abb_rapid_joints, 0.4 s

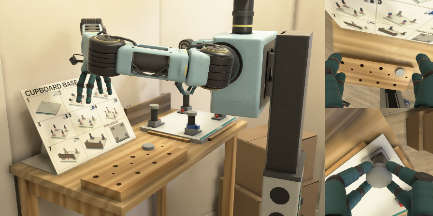R joints 56 85 -60 86 -92 86 -44, 423 -535 90, 0 0 -100, -71 -71 0, 20, tips 19 -18 130, 19 18 130, -19 21 131, -19 -20 131. L joints 97 31 -86 86 -84 99 -35, 513 122 208, 0 0 -100, 0 -100 0, 112, tips 19 66 131, 19 -66 131, -19 -66 131, -19 66 131. Torso joints 740. Base. Camera -196 1178 512, 39 -88 -27, -92 -40 0
T_ROB_R: MoveAbsJ [56.5,85.3,-60.0,86.4,-92.5,86.3,-44.4], vmax, fine, tool0;
T_ROB_R: g_MoveTo 19.5;
T_ROB_R: Set_thumb [19.1,-17.5,130.0];
T_ROB_R: Set_index [18.6,18.2,130.2];
T_ROB_R: Set_middle [-18.6,20.7,130.6];
T_ROB_R: Set_ring [-18.6,-19.9,131.2];
T_ROB_L: MoveAbsJ [97.3,31.3,-85.5,85.9,-84.3,98.6,-34.7], vmax, fine, tool0;
T_ROB_L: g_MoveTo 111.7;
T_ROB_L: Set_thumb [18.6,66.1,131.0];
T_ROB_L: Set_index [18.6,-66.1,131.0];
T_ROB_L: Set_middle [-18.6,-66.1,131.0];
T_ROB_L: Set_ring [-18.6,66.1,131.0];
Set_torso [740.5];
Set_base [0.0,0.0,0.0];

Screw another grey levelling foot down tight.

T_ROB_R: MoveAbsJ [55.2,85.1,-58.6,86.2,-92.6,86.4,9.6], vmax, fine, tool0;
T_ROB_R: g_MoveTo 4.5;
T_ROB_R: Set_thumb [18.8,-9.0,127.1];
T_ROB_R: Set_index [18.6,1.4,124.2];
T_ROB_R: Set_middle [-18.6,1.5,123.3];
T_ROB_R: Set_ring [-18.6,0.7,123.3];
Set_base [-0.1,0.1,0.0];
